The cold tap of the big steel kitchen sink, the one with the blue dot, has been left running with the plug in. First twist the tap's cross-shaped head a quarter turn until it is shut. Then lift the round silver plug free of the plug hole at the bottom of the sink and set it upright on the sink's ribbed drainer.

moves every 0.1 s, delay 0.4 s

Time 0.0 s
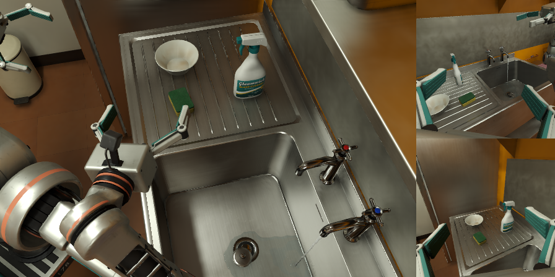C559 R472643355521519596597481483144e484710279 L394666426596515475472529408144e294711495

hold
R505502498499501501500
R514506495499502501494
R527512491497504503500
R541517487496506504495
R552522484495508505500
R558525482494509506495
R562527480494510506500
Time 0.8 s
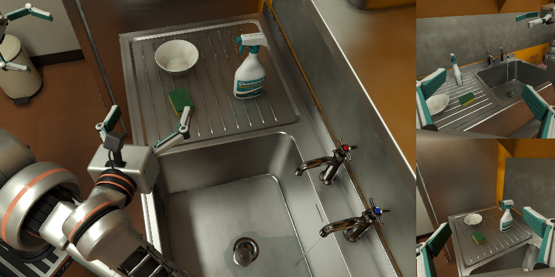C559 R474644354522520595597481482138e484711279 L394666426596515475472529408144e294711495

R563527479494510506495
R564528479493510506500
R564528479493511506496
R564528479493511506500
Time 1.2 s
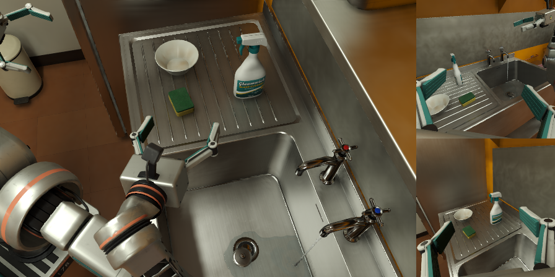C559 R490651349528526592596486475128e483717279 L394666426596515475472529408144e294711495

R564528479493511506495
R564527479493511506500
R564527479493511506495
R564527478493511506500
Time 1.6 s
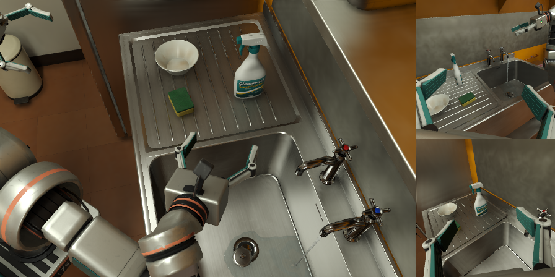C559 R511660342535534587594490466119e481721278 L394666426596515475472529408144e294711495

R564527478493511506495
R564527478493511506500
R564528479494511506496
R564527479494511506500
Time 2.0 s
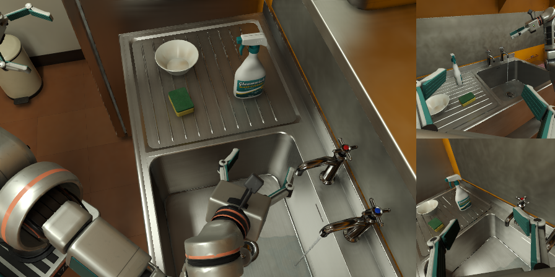C559 R531669335541543580590494457109e480721276 L394666426596515475472529408144e294711495

R564527479494511506495
R564527479493511506500
R564527479493511505496
R562526479493511505500
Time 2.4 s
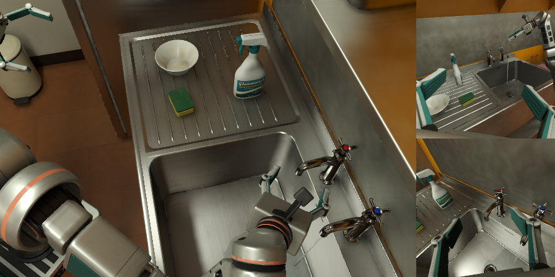C559 R551678327546552572585498448100e480718275 L394666426596515475472529408144e294711495

R561526479494510505500
R553522482494509504500
R543518485495508503500
R529511489
